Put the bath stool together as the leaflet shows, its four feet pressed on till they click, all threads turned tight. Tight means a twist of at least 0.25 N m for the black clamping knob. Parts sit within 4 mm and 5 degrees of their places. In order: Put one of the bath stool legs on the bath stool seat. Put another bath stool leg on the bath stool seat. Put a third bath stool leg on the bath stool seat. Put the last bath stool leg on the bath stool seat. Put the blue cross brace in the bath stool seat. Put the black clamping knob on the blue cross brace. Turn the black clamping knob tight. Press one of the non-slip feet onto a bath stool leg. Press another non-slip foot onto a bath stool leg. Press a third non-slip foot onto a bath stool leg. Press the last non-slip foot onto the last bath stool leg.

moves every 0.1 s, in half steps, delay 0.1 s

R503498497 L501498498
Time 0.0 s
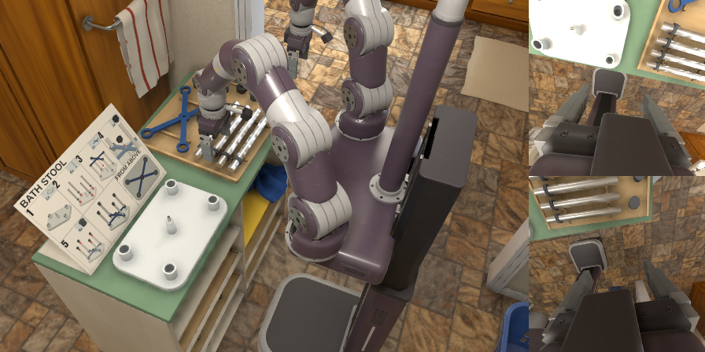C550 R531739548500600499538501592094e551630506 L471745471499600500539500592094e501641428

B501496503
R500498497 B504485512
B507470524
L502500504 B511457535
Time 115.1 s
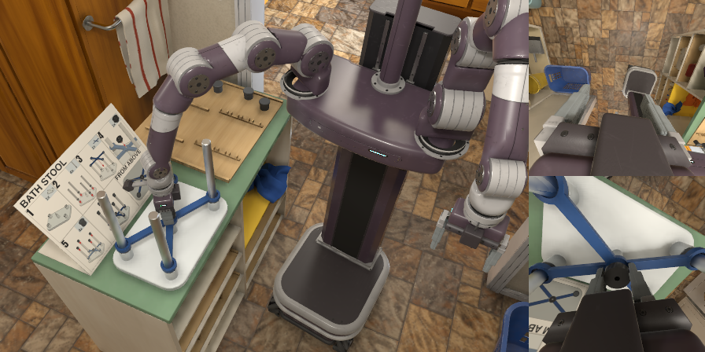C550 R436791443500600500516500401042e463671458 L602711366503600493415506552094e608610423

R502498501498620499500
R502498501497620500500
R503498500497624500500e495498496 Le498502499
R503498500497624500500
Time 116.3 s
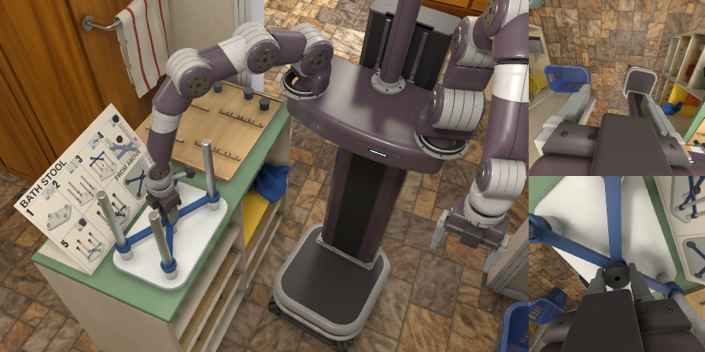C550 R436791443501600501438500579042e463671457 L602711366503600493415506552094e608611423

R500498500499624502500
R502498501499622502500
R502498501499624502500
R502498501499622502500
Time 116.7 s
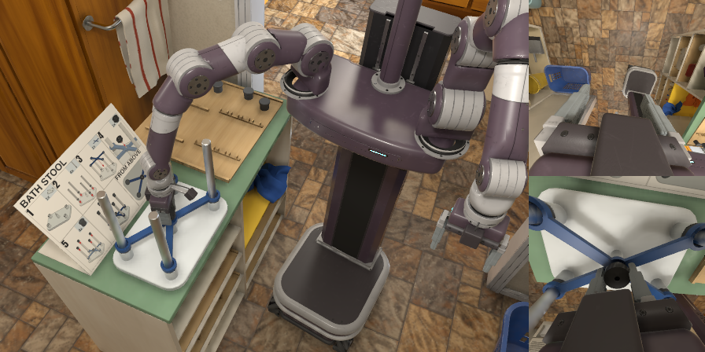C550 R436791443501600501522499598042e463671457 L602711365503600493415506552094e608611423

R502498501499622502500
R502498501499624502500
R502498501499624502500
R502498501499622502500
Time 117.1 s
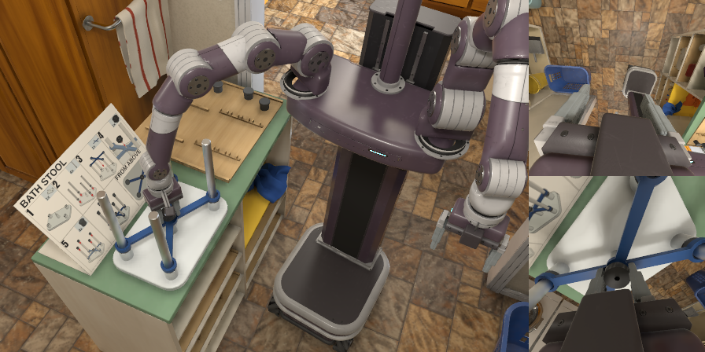C550 R436791442501600501589499545042e463671457 L602711366503600493415506552094e608611423

R502498501499622502500
R502498501499622502500
R502498501499622502500
R502498501499616502500
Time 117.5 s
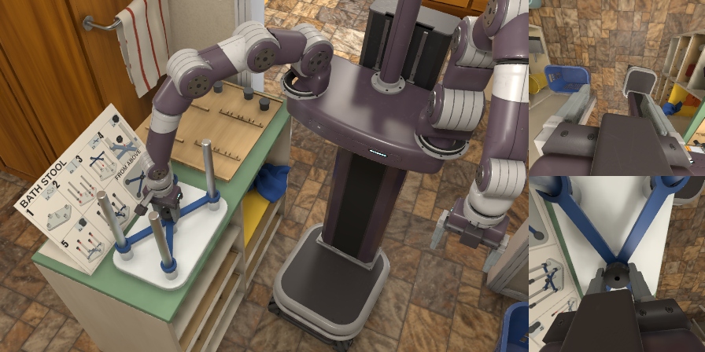C550 R436791442501600500591499460042e463671458 L602711366503600493415506552094e608611423

R502498501499574502500
R502498501499528502500
hold
hold
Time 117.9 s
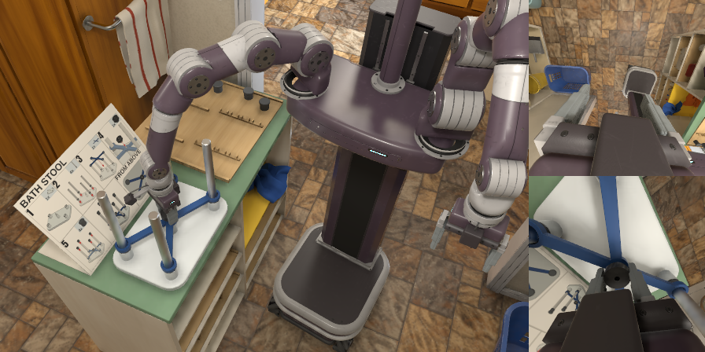C550 R436791442501600500565499424042e463671458 L602711366503600493415506552094e608611423

R502498501499500502510
hold
hold
hold
hold
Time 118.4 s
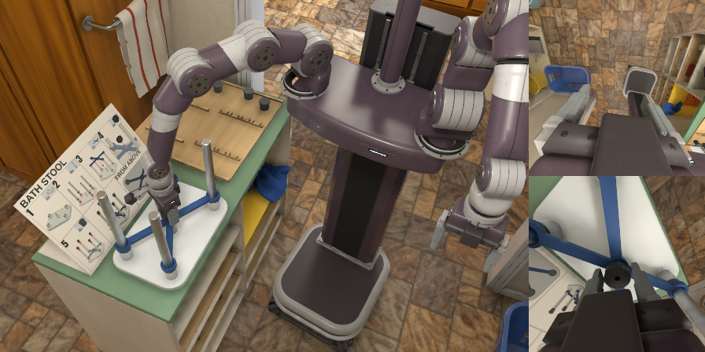C550 R436791443500600499565499424052e463671458 L602711366503600493415506552094e608611423

hold
R502498501502454501500
R503498503502408501500e494498495 Le500502500
R503498503502388501500
R502498501500386500500
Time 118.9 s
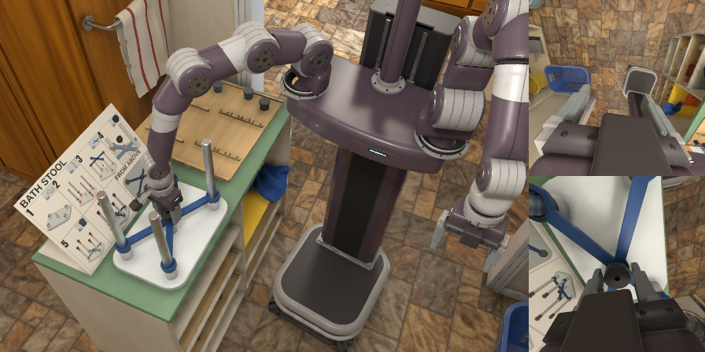C550 R436791443500600500590500457052e463671457 L602711366503600493415506552094e608611423

R500498500500386500500
R500498500502386501500
R502498501502386501500
R502498501503386500500
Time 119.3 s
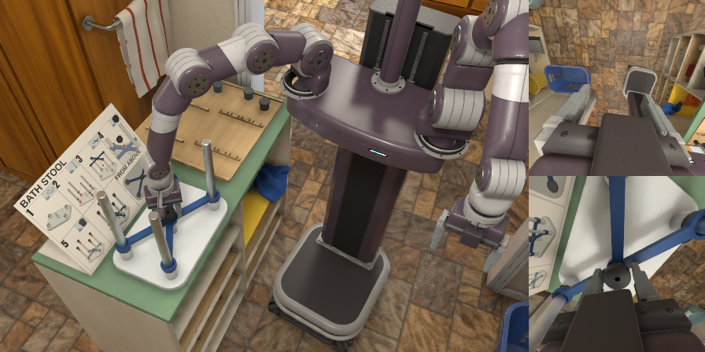C550 R436791443500600500593500537052e462671457 L602711366503600493415506552094e608611423

R502498501501386498500
R503498500500386500500
R502498501500388500500
R502498501502386501500
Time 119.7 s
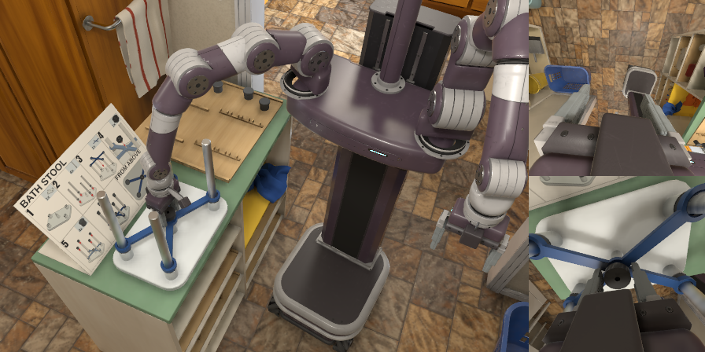C550 R436791442500600500536500593052e463671457 L602711366503600493415506552094e608611423

R502498501502386501500
R502498501502386501500
R502498501500386500500
R502498501500386500500
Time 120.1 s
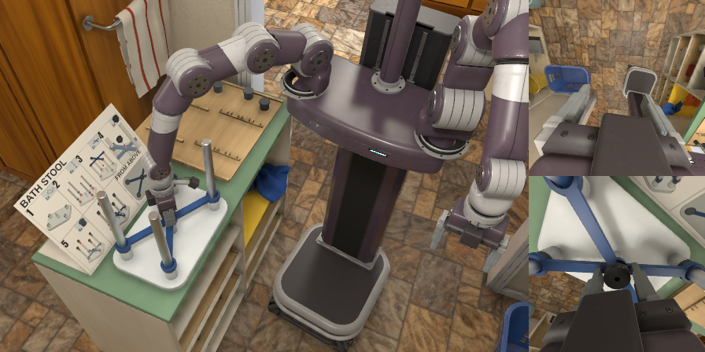C550 R436791443499600500456499590052e463671457 L602711366503600493415506552094e608611423

R502498501502388501500
R502498501502388501500
R502498501502386501500
R502498501502386501500
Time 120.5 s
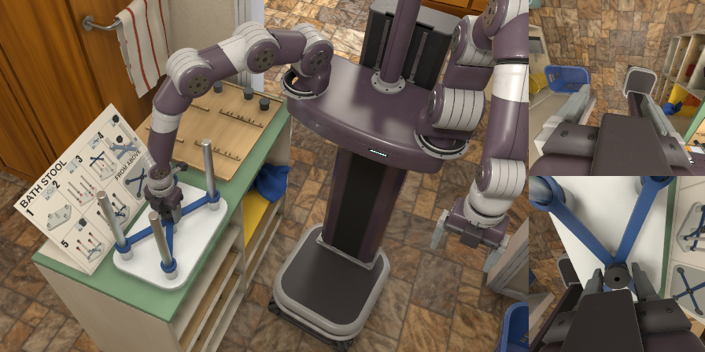C550 R436791443500600500404500529052e463671457 L602711366503600493415506552094e608611423

R502498501502386501500
R502498501502386501500
R502498501502386501500
R502496501500386500500
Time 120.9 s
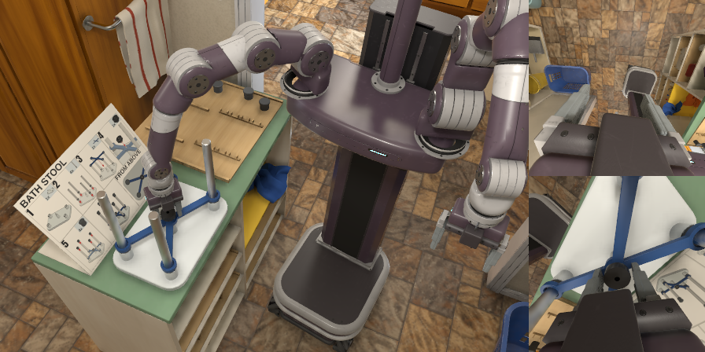C550 R436791443499600500414499450052e463671457 L602711366503600493415506552094e608611423

R503496500500386500500
R502498501502386501500
R502498501502386501500
R502498501502394501500
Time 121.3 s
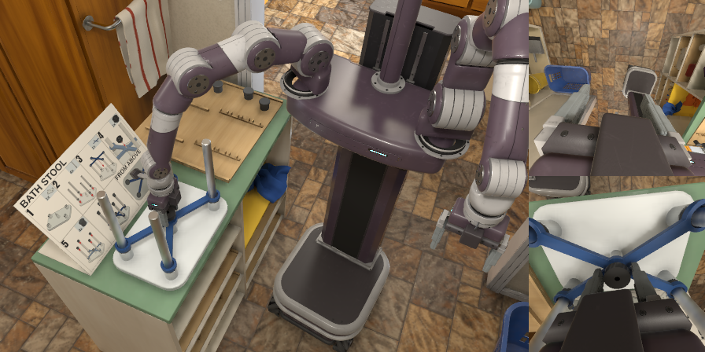C550 R436791443500600500478500402052e463671458 L602711366503600493415506552094e608611423

R502498501500432500500
R502498501500474500500
hold
R502498501500500500496
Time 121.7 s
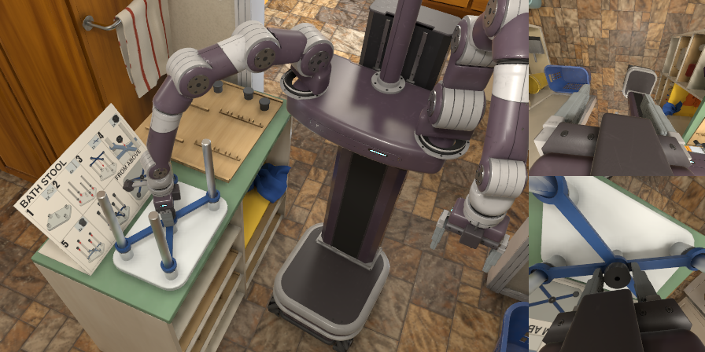C550 R436791443500600500519500402052e463671458 L602711366503600493415506552094e608611423

hold
R502498501500500500496
R503498500500500500496
R503498500500500500496
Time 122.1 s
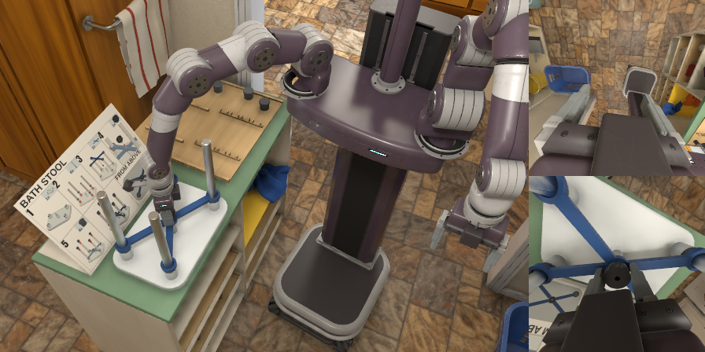C550 R436791443500600500519500402044e463671458 L602711366503600493415506552094e608611423

R502498501500500500496
R502498501500500500496
hold
R502498501499500502496
hold
R502498501500500500505
hold
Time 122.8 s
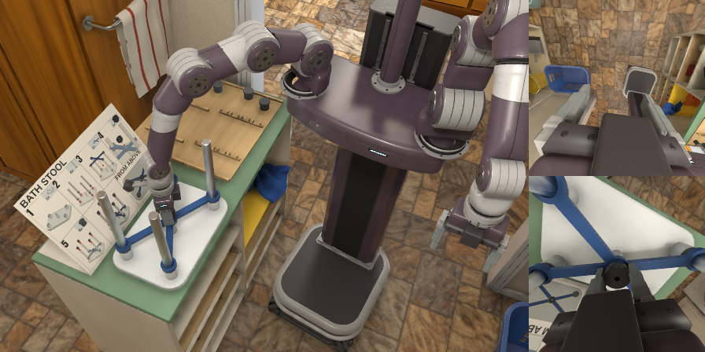C550 R436791442500600500519500402042e463671458 L602711366503600493415506552094e608611423

hold
R502498501500550500500
R502498501498598499500
R502498501498622499500
R502498501497622500500
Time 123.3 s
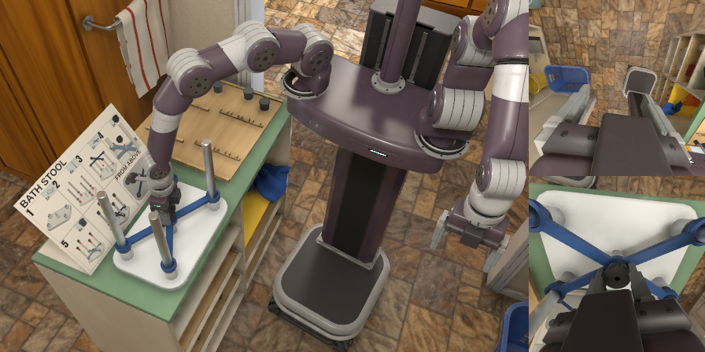C550 R436791443500600500474500403042e463671458 L602711365503600493415506552094e608611423

R502498501497622500500
R502498501497624500500
R502498501497622500500
R502498501497624500500e494498498 Le498502499
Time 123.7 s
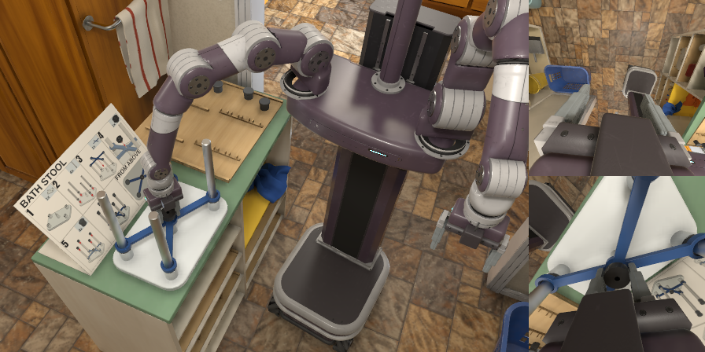C550 R436791443500600501409500458042e463671457 L602711365503600493415506552094e608611423

R502498501497624500500
R502498501499622502500
R502498501499622502500
R502498501499624502500
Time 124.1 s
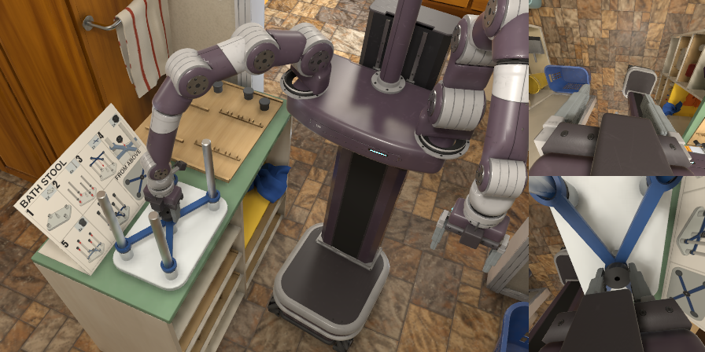C550 R436791443500600501410500544042e463671457 L602711365503600493415506552094e608611423

R502498501499624502500
R502498501499622502500
R502498501499624502500
R502498501499622502500
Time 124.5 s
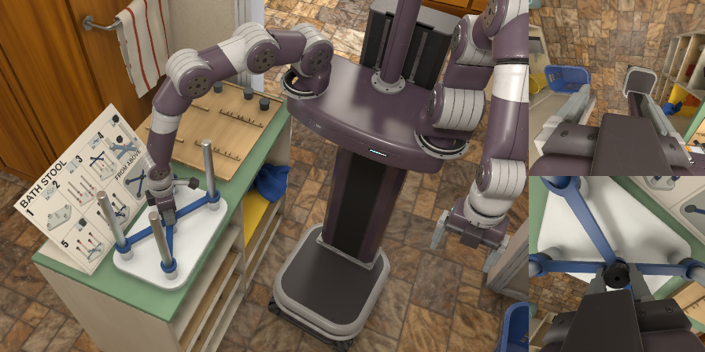C550 R436791443500600501478499598042e463671457 L602711365503600493415506552094e608611423

R502498501499622502500
R502498501499622502500
R502498501499622502500
R502498501497624500500
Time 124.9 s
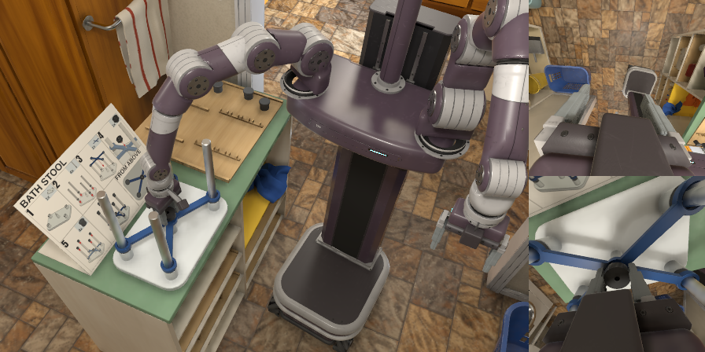C550 R436791443501600501562499579042e463671457 L602711365503600493415506552094e608611423

R502498501497622500500
R502498501499624502500
R502498501499624502500
R502498501499622502500
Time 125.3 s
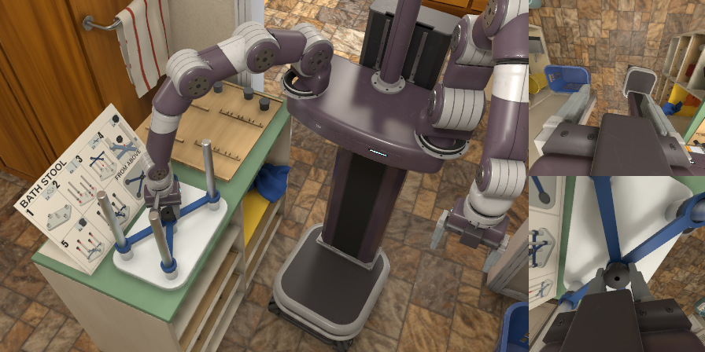C550 R436792442501600501600499502042e463671457 L602711366503600493415506552094e608611423

R502498501499624502500
R502498501499614502500
R502498501499574502500
hold
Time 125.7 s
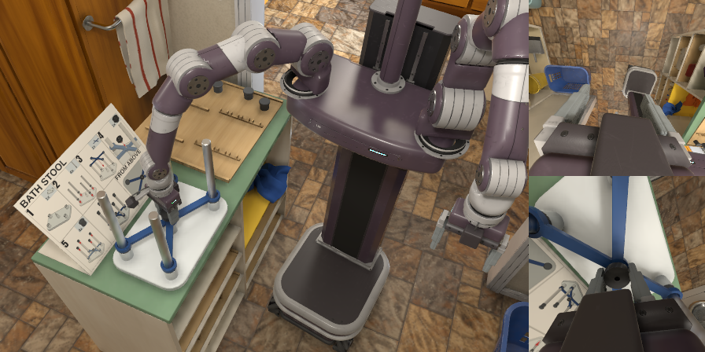C550 R436792442501600500569499428042e463671458 L602711366503600493415506552094e608611423

hold
hold
R502498501500500500510
hold
hold
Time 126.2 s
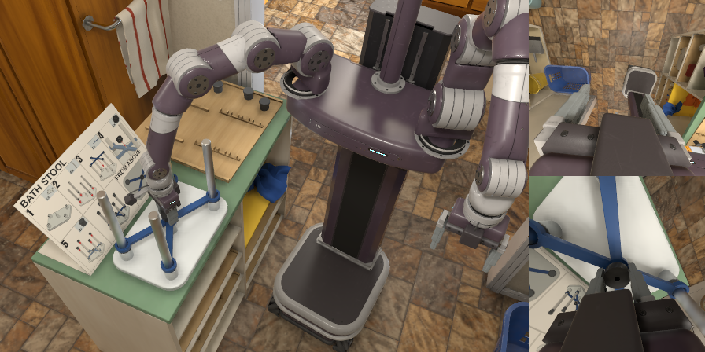C550 R436792442501600500565499424050e463671458 L602711366503600493415506552094e608611423

R502498501
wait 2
R502498501499456502500
R502498501500412503500
R502498501502390501500
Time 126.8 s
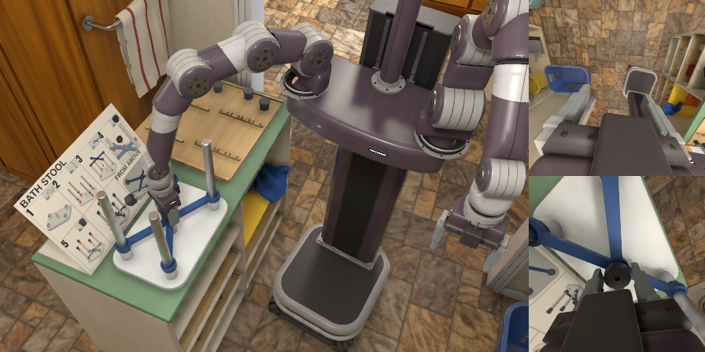C550 R436792443501600500573499432052e463671458 L602711366503600493415506552094e608611423

R502496501502388501500
R502498501500388500500
R502498501500388500500
R502498501503390500500
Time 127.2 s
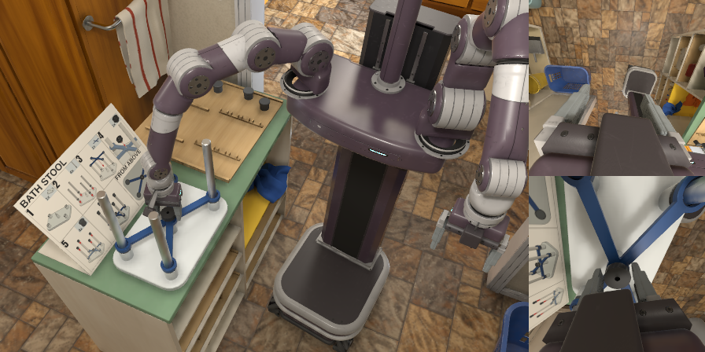C550 R436792443500600500600500505052e463671458 L602711366503600493415506552094e608611423

R502498501502388501500
R502498501500390500500e494498495 Le500502500
R502498501500388500500
R502498501502388501500
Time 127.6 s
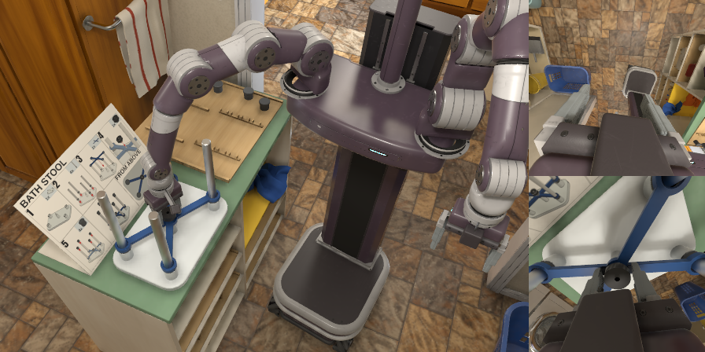C550 R436792443500600500567500575052e463671457 L602711366503600493415506552094e608611423

R502498501502390501500
R503498500503388500500
R502498501501390498500
R502498501500390500500
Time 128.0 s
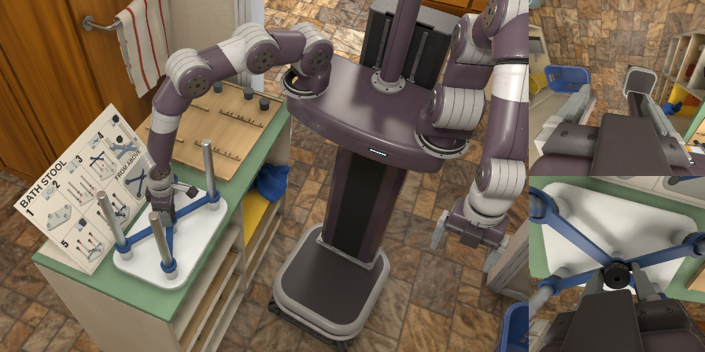C550 R436792443500600501492499600052e463671457 L602711366503600493415506552094e608611423

R502498501500388500500
R502498501502388501500
R502498501502390501500
R502498501502390501500
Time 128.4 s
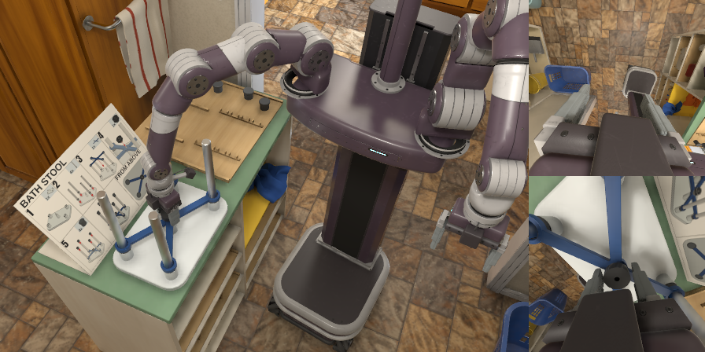C550 R436792443500600500423500564052e463671457 L602711366503600493415506552094e608611423

R502498501500390500500
R500496500500388500500
R502496501502396501500
R502498501502434501500
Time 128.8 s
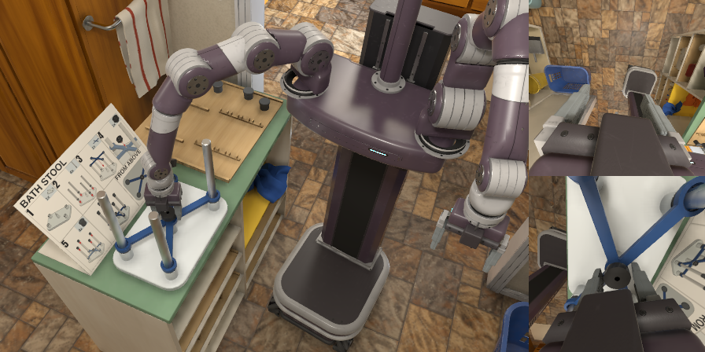C550 R436792443500600500401500489052e463671457 L602711366503600493415506552094e608611423

R503500500500474500500
hold
R502498501500500500493
hold
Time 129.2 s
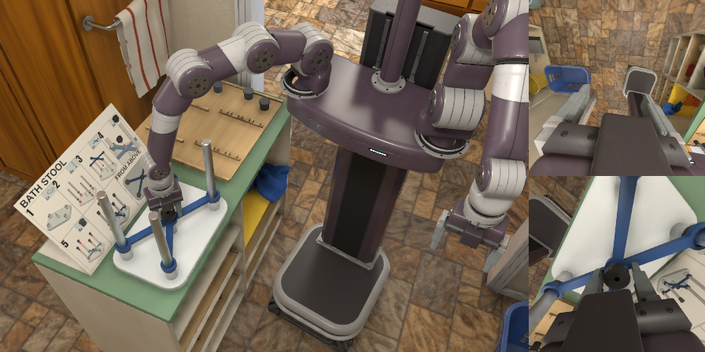C550 R436792442500600500408500460052e463671457 L602711366503600493415506552094e608611423

R502498501499502502493
hold
hold
hold
